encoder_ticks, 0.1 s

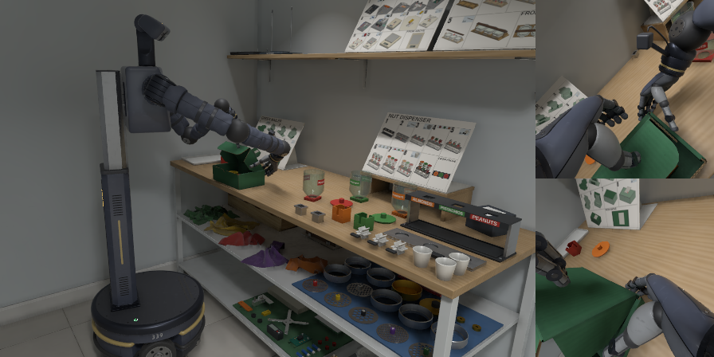R joints 61 25 -82 55 126 -59 -5, 546 -43 871, -65 53 -54, 74 58 -33, 96, tips 15 -12 123, 21 106 124, 4 106 125, -12 107 122, -28 103 103. L joints 37 6 -51 113 1 -106 51, 497 -6 983, 6 0 -100, -100 0 -6, 59, tips 15 -10 125, 21 -83 125, 4 -83 126, -12 -84 122, -28 -87 109. Torso joints 755. Base. Camera -178 -1884 1354, 38 89 -26, 92 -39 2
2738,2338,1112,2672,3485,1381,1993,96,15,-12,123,21,106,124,4,106,125,-12,107,122,-28,103,103,2467,2120,1471,3330,2062,847,2630,59,15,-10,125,21,-83,125,4,-83,126,-12,-84,122,-28,-87,109,755,0,0,2048

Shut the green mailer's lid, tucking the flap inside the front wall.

2737,2337,1112,2670,3485,1381,1991,96,15,-12,123,21,105,124,4,106,126,-12,107,122,-28,105,103,2495,2121,1458,3311,2133,818,2664,66,14,-6,124,21,-87,125,4,-87,125,-12,-87,122,-27,-89,109,756,0,0,2048
